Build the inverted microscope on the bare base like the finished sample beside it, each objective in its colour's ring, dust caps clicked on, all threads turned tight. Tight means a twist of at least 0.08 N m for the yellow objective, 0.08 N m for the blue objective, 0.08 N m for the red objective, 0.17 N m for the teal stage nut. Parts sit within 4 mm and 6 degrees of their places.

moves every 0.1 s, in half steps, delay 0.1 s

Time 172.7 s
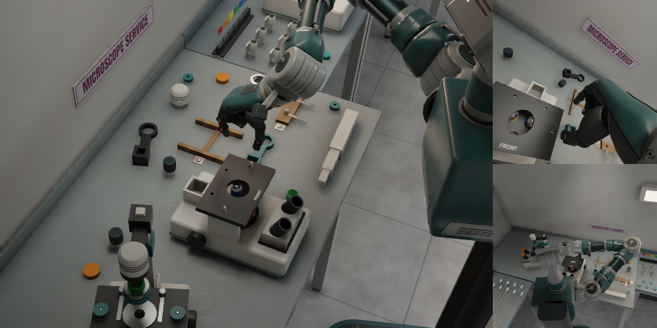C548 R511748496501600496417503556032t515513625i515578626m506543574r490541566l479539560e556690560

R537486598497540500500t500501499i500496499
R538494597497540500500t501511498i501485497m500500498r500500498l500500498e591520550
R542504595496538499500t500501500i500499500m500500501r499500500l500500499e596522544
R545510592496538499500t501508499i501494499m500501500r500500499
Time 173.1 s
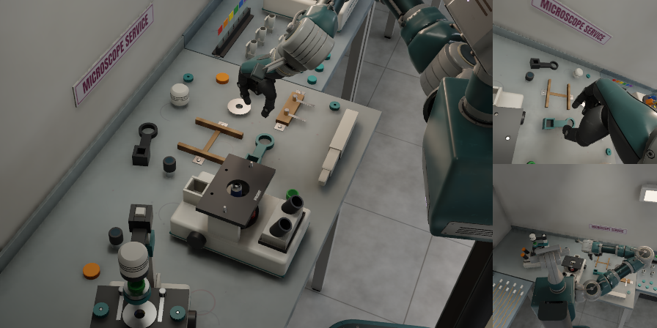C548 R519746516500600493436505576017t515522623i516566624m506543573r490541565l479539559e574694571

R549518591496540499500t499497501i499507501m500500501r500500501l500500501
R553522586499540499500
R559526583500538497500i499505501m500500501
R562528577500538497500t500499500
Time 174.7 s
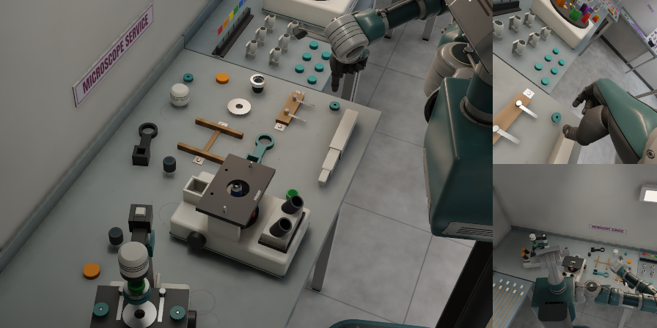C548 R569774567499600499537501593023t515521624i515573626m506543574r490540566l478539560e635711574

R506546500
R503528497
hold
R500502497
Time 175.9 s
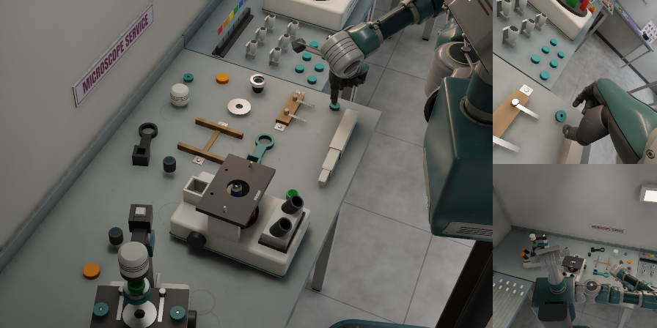C548 R570783568500600500541500591023t515521624i515573626m506543574r490540566l478539560e631710576

R500504500
R499512504
R499526507
R499536507
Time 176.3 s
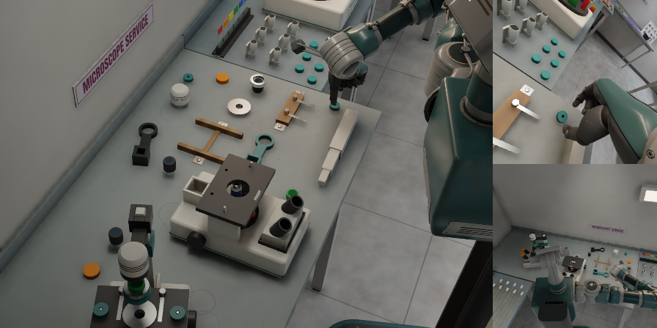C548 R570785568500600500541500591023t515521624i515573626m506543574r490540566l478539560e631710576

R500540503
R500534500t500503500i500496500
R501524499
R501516499t501509499i501491499m500500498r500500498l501500498
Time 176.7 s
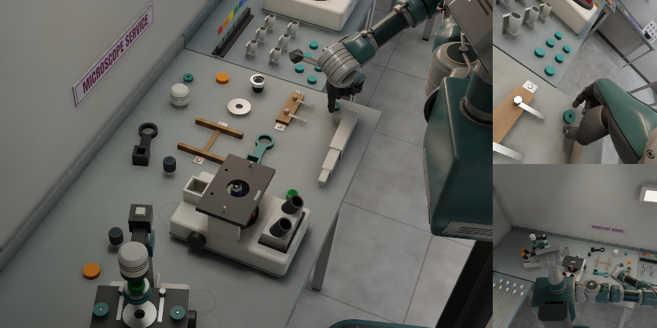C548 R570792569500600500541500591020t515522624i515572626m506543574r490540566l478539560e627710577

R503508497t500501500i500498500m500501500r500499500l501500500
Rt500506499i500493499m500500499r500500499l500500499
Rt499499500i499502500m500500501r500500501l500500501
Rt500500501i500498500
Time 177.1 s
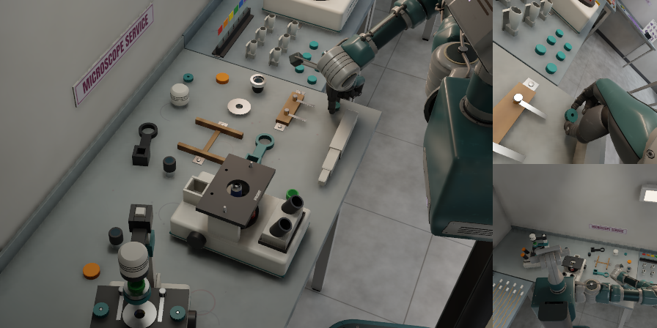C548 R570794569500600500541500591012t515528624i515565625m506544573r490540565l479539559e626709577

Rt500502501i500496501
Rt500504500i500496500
Rt500506500i500494500
Rt500505499i501494499
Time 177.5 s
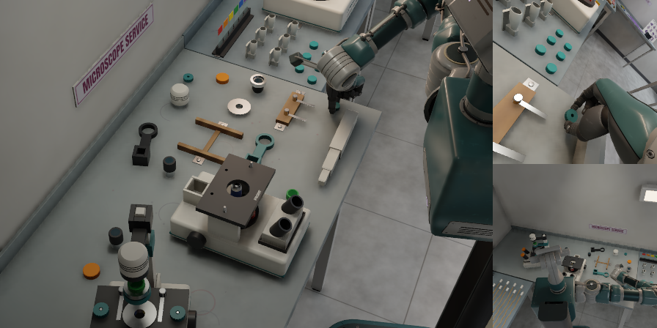C548 R570794569500600500541500591011t515528625i515564626m506544574r490540566l479539560e626709577

Rt501511497i502488496m500500498r500500498l500500498
Rt501517494i503482493m500500497r500500497
Rt502518494i503482493m500500497r500500497l501500497
Ri503483494m500500497r500500497
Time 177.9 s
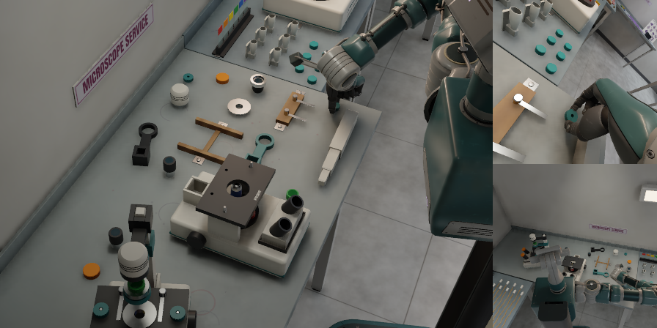C548 R570794569500600500541500591009t515529624i516562625m506544572r490540564l479539558e626709577

Rm500500497r500500497l501501498
Rm500500497r500500497l500500498
hold
Rm500500497r500500497l500500498
hold
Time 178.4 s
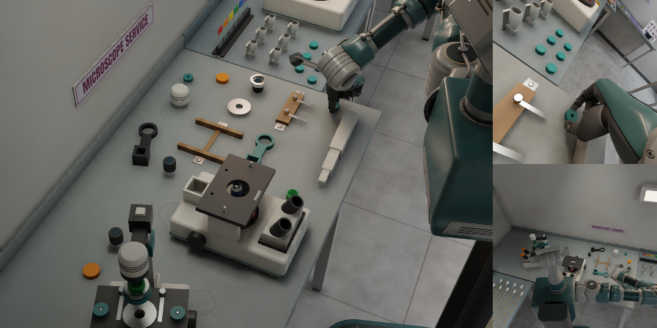C548 R570794569500600500541500591009t515529624i516562625m506544568r490540560l479540555e626709577

R500490497m500500497r500501498l500501498
R500478497
R496456496499498501500m500501498r499501498l500501498
R490438490499494501500
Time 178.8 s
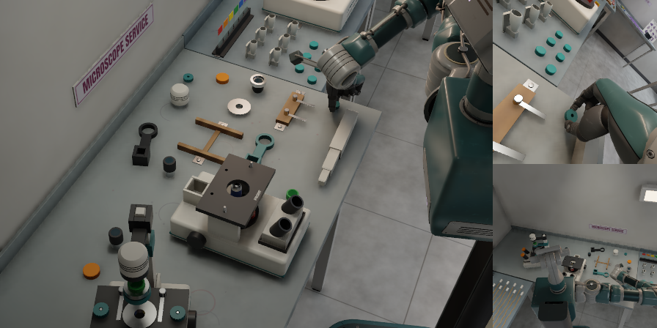C548 R570792569500600500541500591009t515529624i516562625m506544565r491541558l479540553e627709577

R475422480494486503500e524508492
R462416467492478503500m500500499r500502499l500501499e508510497
R446416458490470502500e485508505
R439422451490464502500
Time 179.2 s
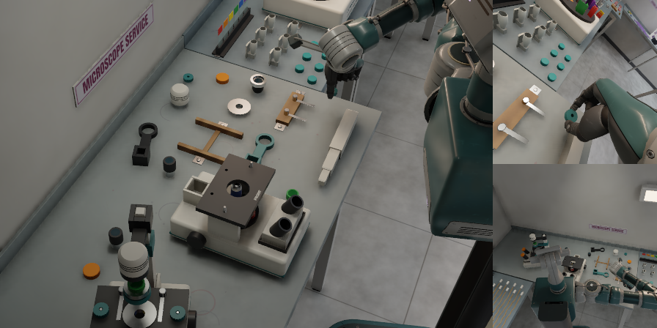C548 R565777566498600496533504594009t515529624i516562625m506545563r490542556l478541551e631710576

R432428447490460505500
R432434441490456505500
R432438438493454504500
R432440436494454503500
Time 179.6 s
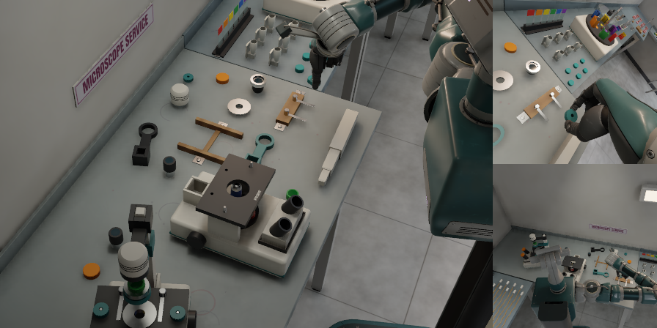C548 R552762555498599489506511599009t515529624i516562625m507545563r490543556l478542551e622710578

R433442431496452504500
R434444427496452504500
R435446423499450504500
R438450420499450504500
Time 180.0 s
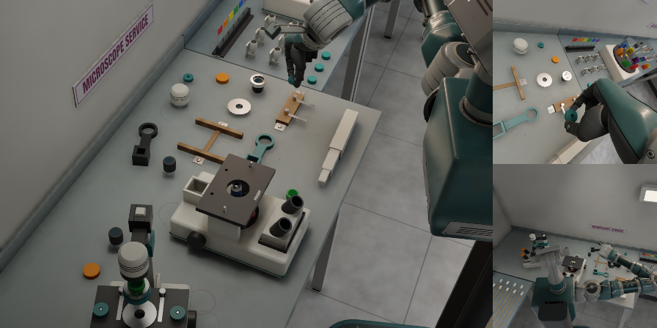C548 R538750541500599486472514595009t515529624i516562625m507545563r490543556l478542551e606706579

R442454415499450504500e425468487
R446458411500450503500e425464484
R451460407502450504500t503518494e423464477
R453466401502450504500e423470474
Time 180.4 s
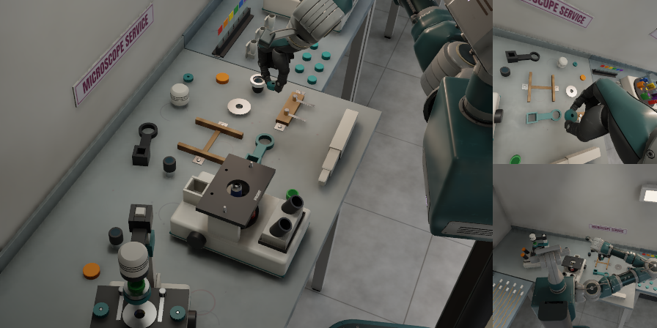C548 R525740525503599486441513579009t515529624i516562625m507545563r490543556l478542551e588699577

R456472398502450504500e424468467
R460478396502448504500
R463484394502448504500
R468490391502448504500
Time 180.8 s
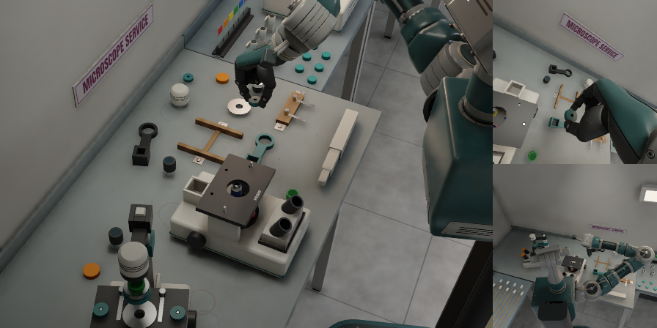C548 R515734505505599490416510553009t516529624i516562625m507545563r490543556l478542551e572692570

R470498389503448506500
R473506389503446506500e435490450
R477518390503444506500
R480528393504442507500
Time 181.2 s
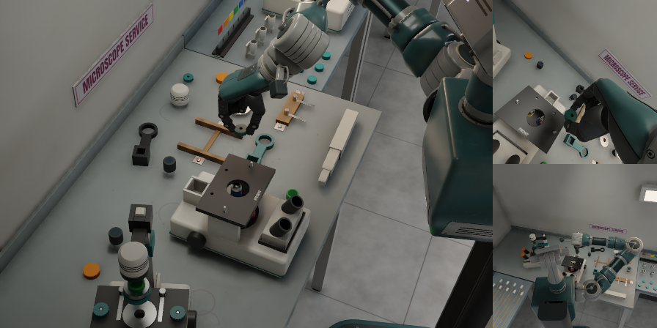C548 R509734482506600494402506519009t516529624i516562625m507545563r490543556l478542551e556689560

R483546404503442508500
R483560418503444508500
R488568445503456508500e475536482
R495566468502470507500
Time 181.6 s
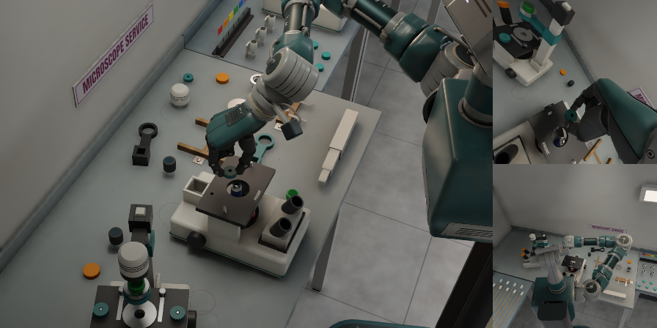C548 R504742463502600500402502479009t516529624i516562625m507545563r490543556l478542551e545693550

R498552487500484506500
R501534496
R501516499
R503506497500500500500
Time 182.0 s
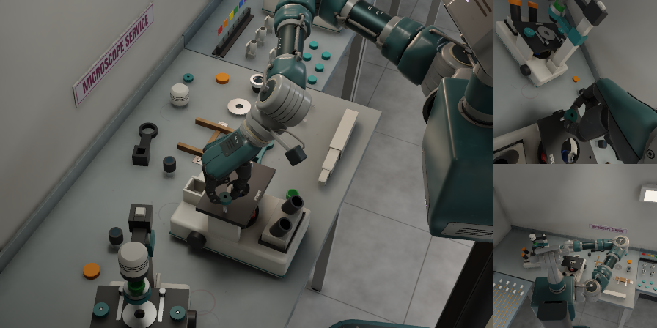C548 R502753459498600501406498465009t516529624i516562625m507545563r490543556l478542551e543699549

hold
hold
hold
R500504500
R500508500
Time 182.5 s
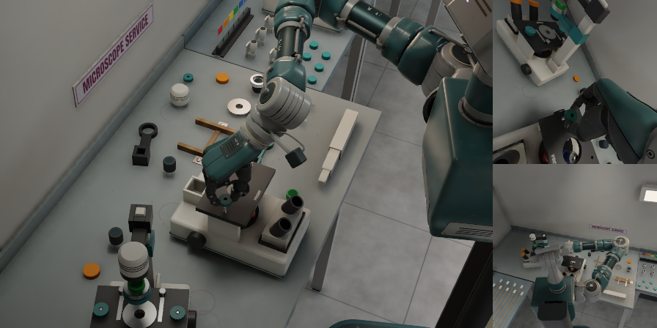C548 R503754459498600501406498465009t516529624i516562625m507545563r490543556l478542551e543700549

R501512499
R503510497
R503508497
R501506499
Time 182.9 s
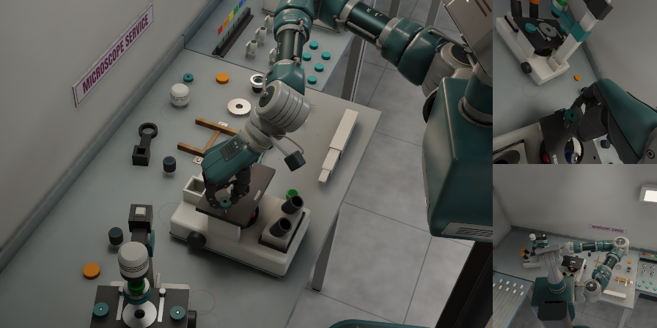C548 R502756459498600501406499465009t516529624i516562625m507545563r490543556l478542551e543701549

R501504499
R501504499
R503506497
R503510497
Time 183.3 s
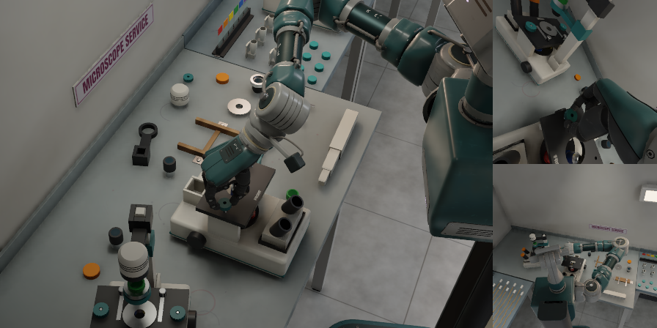C548 R502757459498600501406498465009t516529624i516562625m507545563r490543556l478542551e543702549

R503510497
R501508499
R501504499
R501500499
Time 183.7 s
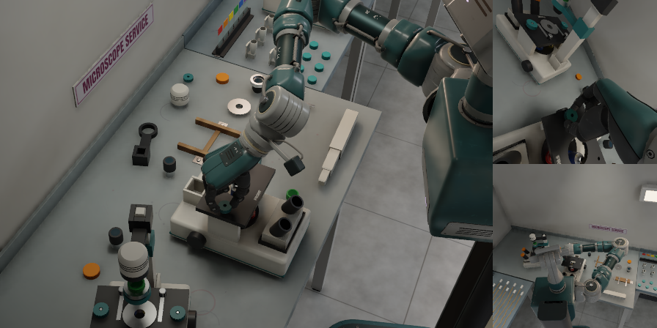C548 R502759459498600501406498465009t516529624i516562625m507545563r490543556l478542551e542703549

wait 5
Rt501519494i502482493
Rt501508498i501492498m500500501r500500501l500500501
Rt500495500i500505500m500500502r500499502l500499502
Rt498496500i502505500m500500503r500499502
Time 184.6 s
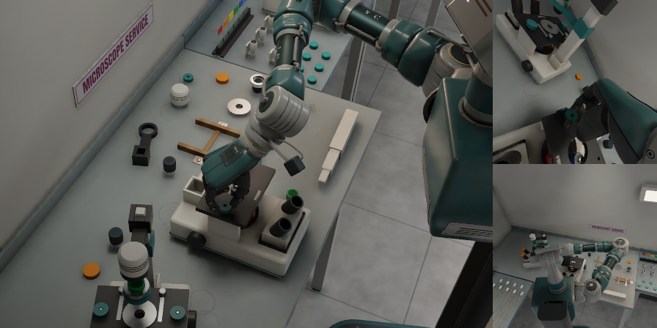C548 R503759459498600501406498465009t517529624i516562625m507545563r490543556l478542551e542703549

Rt493498500i507502500m500500503r500499502l501499502
Rt488502500i512498500r500500502
Rt487506500i513494500m500500502r500500502
Rt492507500i508493500l500500501
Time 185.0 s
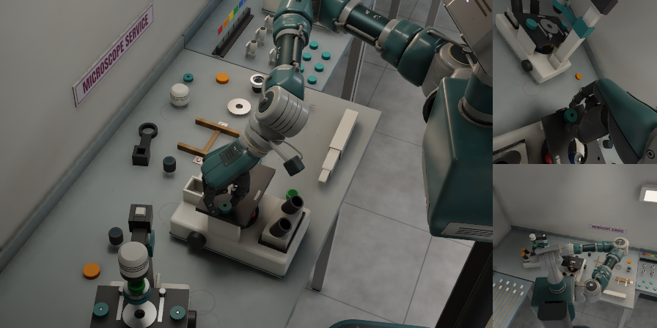C548 R502759459498600501406499465014t509526624i524565626m507545566r490542559l478541553e542703549

Rt501511499i499490498r500500501
Rt510515498i492485496m500500501r500500501l500500501
Rt513516497i491483494
Rt515511498i493487495r500500501
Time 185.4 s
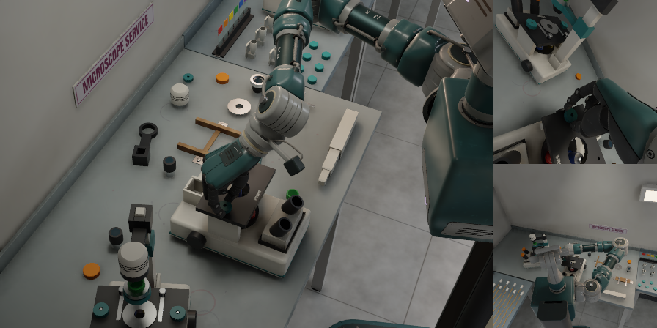C548 R502759459498600501406499465001t504535624i529557625m506545568r490542560l478541554e542703549

Rm500500501
Rt514512497i492487494
Rt514514495i492486493
Rl500500501
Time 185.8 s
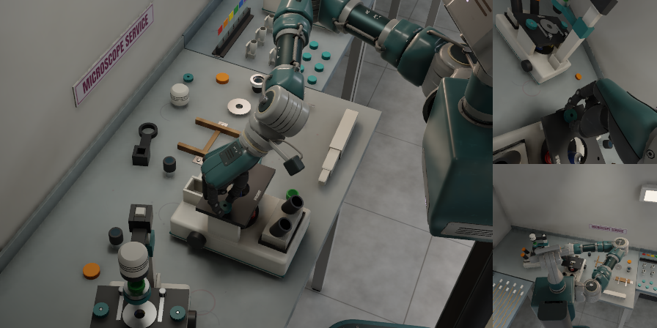C548 R502759459498600501406498465004t507533625i527558626m506545569r490542561l478541555e542703549

Rt513517494
Rt512519493i497483493
Ri497482493
hold
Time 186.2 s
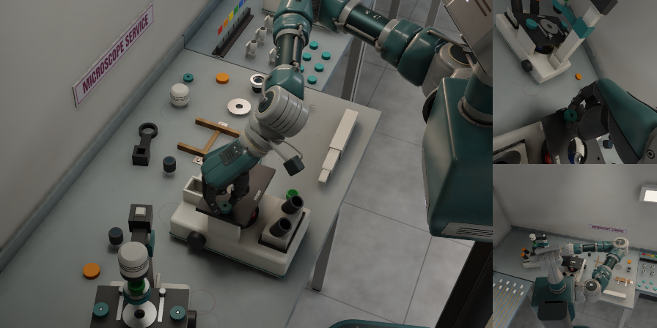C548 R502759459498600501406499465008t513530625i521561626m506545569r490542561l478541556e542703549

Rt503499500i497501500
Rt502496500i499504500
Rt501496500i500504500
Rt496498499i505502499
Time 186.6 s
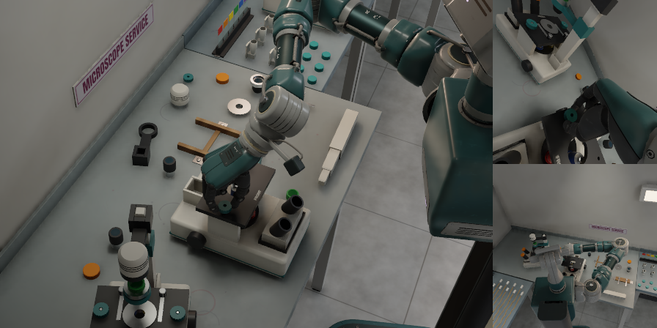C548 R502759459498600501406499465012t517527625i515564626m507545569r490542561l478541556e542703549

Rt488501500i510499500
Rt485505500i514496500
Rt487507500i511494500
Rt497510499i504491499
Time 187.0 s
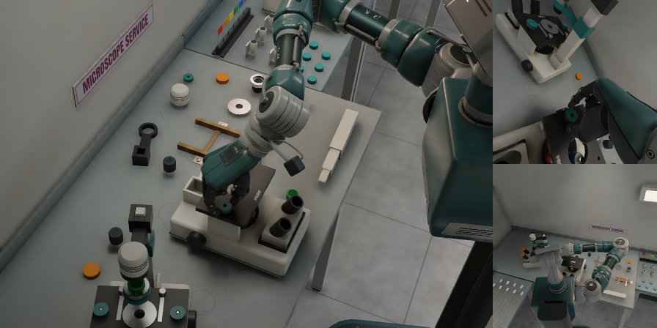C548 R502759459498600501406499465013t507527625i526564626m507545569r490542561l478541556e542703549

Rt507514498i495487497
Rt513516497i491483494
Rt515511498i492486495r500500501
hold
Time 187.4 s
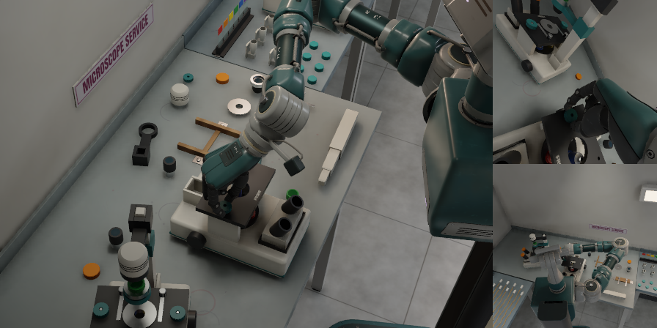C548 R502759459498600501406499465001t504534624i529557625m507545569r490542561l478541556e542703549

Rt514512497i492486494
Rt514513496
Rt514515495i492485493
Rt514516494
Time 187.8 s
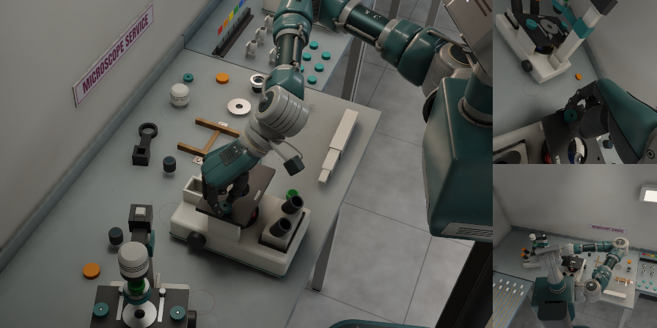C548 R502759459498600501406498465005t507532625i526558626m506545569r490542562l478541556e542703549

Rt514518494
Rt512520493i497482492
Ri498481493
Rt505501499i496500499
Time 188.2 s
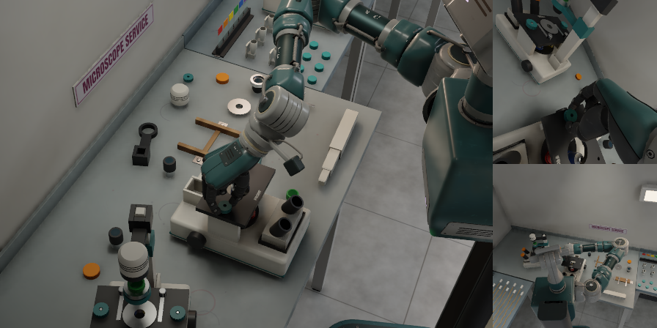C548 R502759459498600501406498465009t513529625i520562626m507545569r490542562l478541556e542703549

Rt503498499i497503499
Rt503497499i498504499
Rt499498500i502502500
Rt492500500i508500500
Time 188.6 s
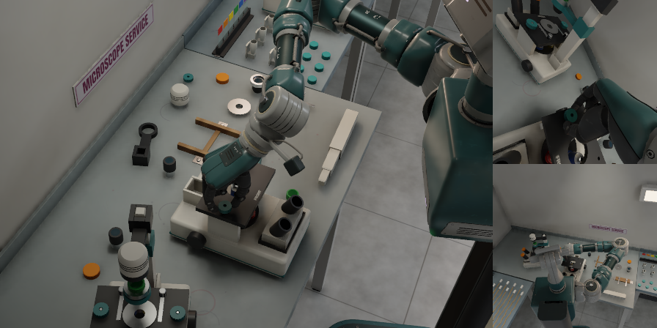C548 R502759459498600501406499465014t517526624i515565625m507545569r490542562l478541556e542703549

Rt486504500i513496500
Rt486507500i513494500
Rt493508500i507493500
Rt503511499i498489498
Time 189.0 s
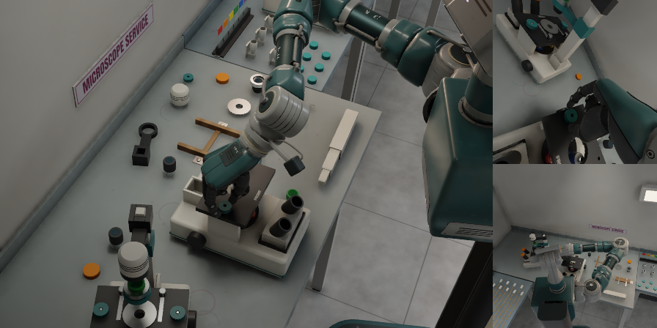C548 R502759459498600501406499465010t504529624i528563626m507545569r490542562l478541556e542703549

Rt511515498i492484495
Rt513517497i491483494
Rt515511498i493486495
Rt515512497i493486494
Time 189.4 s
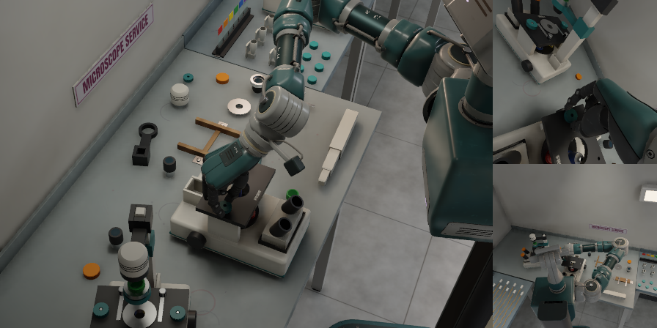C548 R502759459498600501406499465002t504534624i528557626m507545569r490542562l478541556e542703549

Rt515513496
Rt513515495i493485493
Rt513517494
Ri494483492
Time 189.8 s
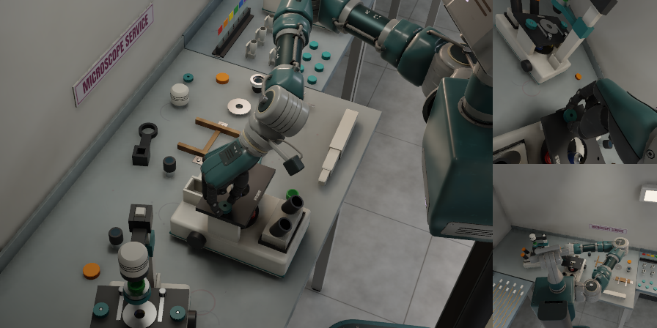C548 R502759459498600501406498465007t510531625i525560626m507545569r490542562l478541556e542703549

Rt511519493
Rt509520493
Ri501481493
Rt501499499i498502500
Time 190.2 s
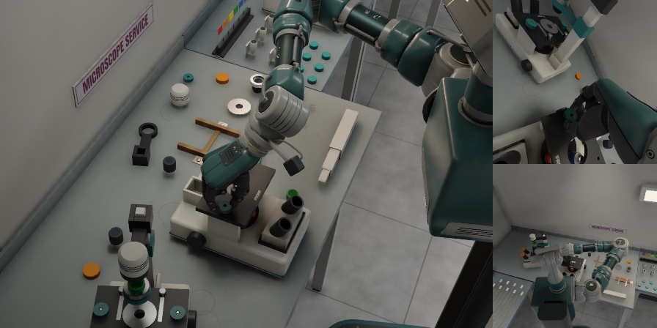C548 R502759459498600501406499465009t517529625i517562626m507545569r490542562l478541556e542703549

Rt500496500i498505500
Rt499496500i500504500
Rt494498500i506502500
Rt488502500i512498500
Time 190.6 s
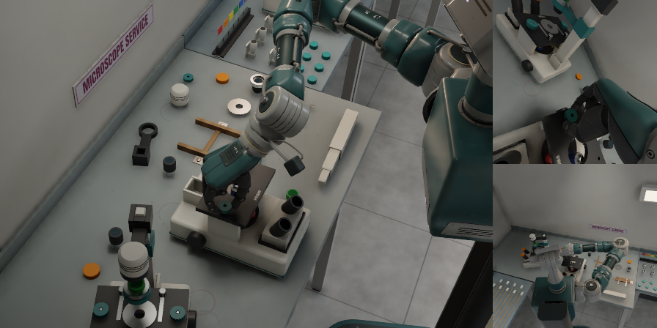C548 R503759459498600501406499465014t518526624i515565626m507545569r490542562l478541556e542703549

Rt485506500i513494500
Rt489507500i509493500
Rt499510499i502491498
Rt508514498i494486496
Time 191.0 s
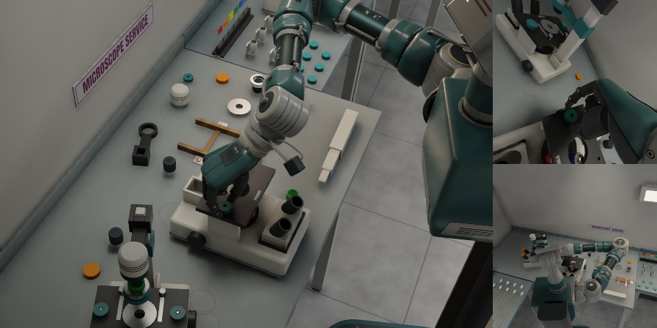C548 R502759459498600501406499465008t502530625i530561626m507545569r490542562l478541556e542703549

Rt513516497i491483494
Rt515511498i492487495
hold
Rt514512497
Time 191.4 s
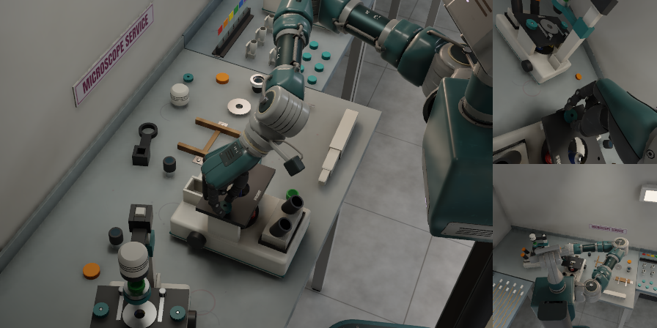C548 R502759459498600501406499465001t504534625i528557626m507545569r490542562l478541556e542703549

Rt514514495i494486493
Rt514515495i494485493
Rt514517494i494484493
Ri495483493
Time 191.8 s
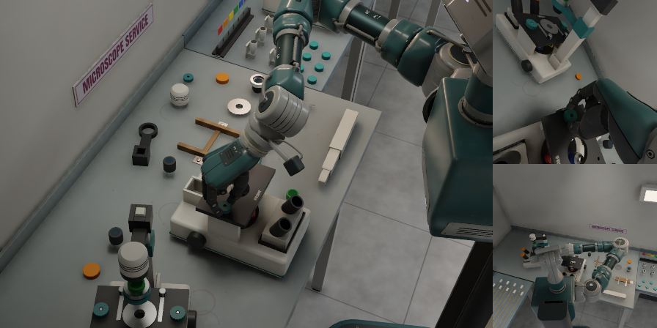C548 R502759459498600501406498465006t509531625i524559626m507545569r490542562l478541556e542703549

Rt511519493i496482493
Rt510520493
Rt504500499i497501499
Rt502497499i498504499
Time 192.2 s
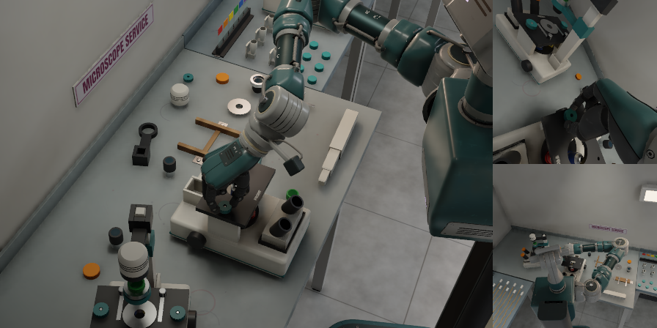C548 R502759459498600501406498465009t516529625i517561626m507545569r490542562l478541556e542703549

Rt501496500i498504500
Rt497498500i503503500
Rt490500500i509500500
Rt486505500i514496500
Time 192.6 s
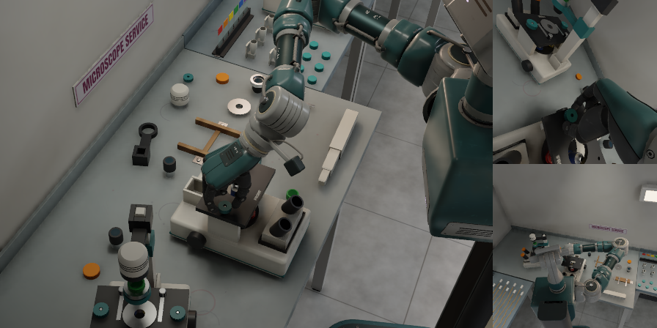C548 R503759459498600501406499465015t517525624i516566626m507545569r490542562l478541556e542703549

Rt486507500i512493500
Rt495509499i505492499
Rt505512499i496488498
Rt512516497i491484495
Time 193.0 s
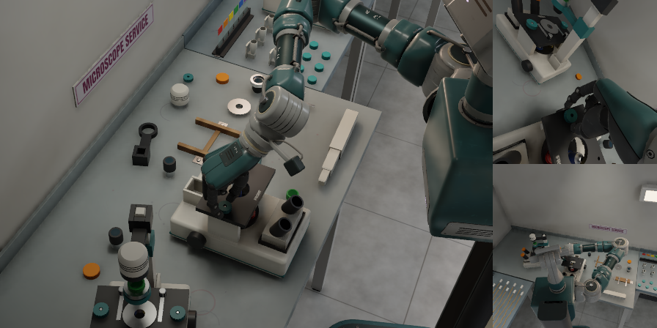C548 R502759459498600501406499465005t501532624i531559625m507545569r490542562l478541556e542703549

Rt515511498
Rt515511498
Rt514512497
Rt514514496i494486493
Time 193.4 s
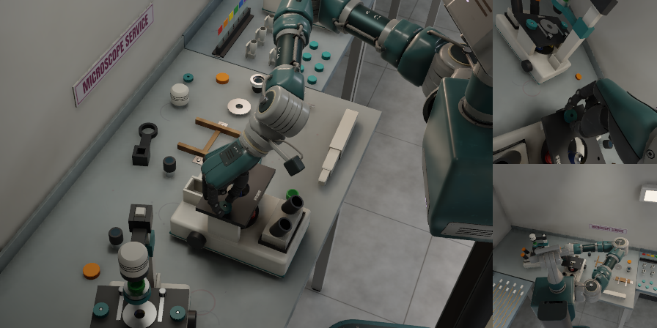C548 R502759459498600501406498465003t506533625i527558626m506545569r490542562l478541556e542703549

Rt514515495i493485493
Rt514516494
Ri494483493
Rt512519494
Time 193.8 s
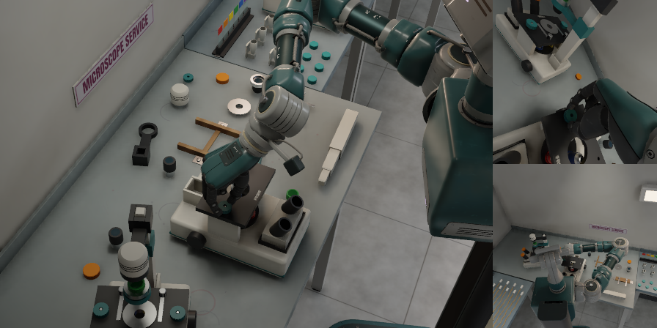C548 R502759459498600501406498465007t509530624i523560626m506545569r490542562l478541556e542703549

Rt512520493i497482493
Rt506501499i496500499
Rt504498499i497502499
Rt503497499i499504499
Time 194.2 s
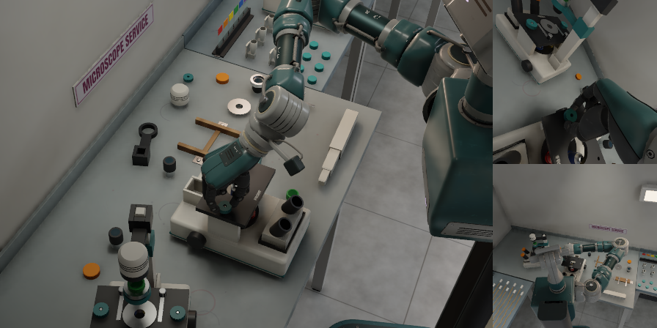C548 R502759459498600501406499465011t516528625i516563626m507545569r490542562l478541556e542703549

Rt500498500i502503500
Rt493499500i507501500
Rt486503500i512497500
Rt485507500i513494500
